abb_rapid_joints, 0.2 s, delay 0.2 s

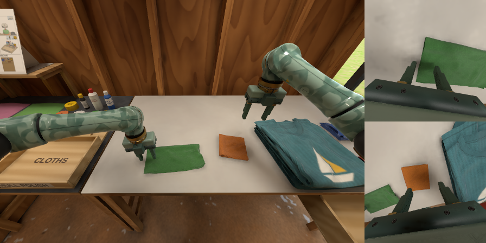R joints 90 38 -60 76 131 -142 -86, 589 -289 994, 0 1 -100, -9 -100 -1, 66. L joints 95 38 -98 101 111 -87 -86, 500 146 849, 1 -11 -99, 8 -99 11, 45. Torso joints 267. Base. Head 0 40. Camera 181 0 1312, 76 0 -65, 0 -100 0
T_ROB_R: MoveAbsJ [89.7,38.5,-60.1,76.5,130.9,-141.6,-86.4], vmax, fine, tool0;
T_ROB_R: g_MoveTo 65.7;
T_ROB_L: MoveAbsJ [94.5,37.6,-98.3,100.7,110.8,-87.4,-85.9], vmax, fine, tool0;
T_ROB_L: g_MoveTo 45.0;
Set_torso [267.5];
Set_base [0.0,0.0,0.0];
Set_head [0.0,40.1];

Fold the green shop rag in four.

T_ROB_R: MoveAbsJ [89.6,38.4,-60.0,76.4,130.8,-141.6,-86.5], vmax, fine, tool0;
T_ROB_L: MoveAbsJ [92.3,36.9,-98.4,99.5,108.0,-85.6,-86.7], vmax, fine, tool0;
Set_base [0.0,0.1,0.0];
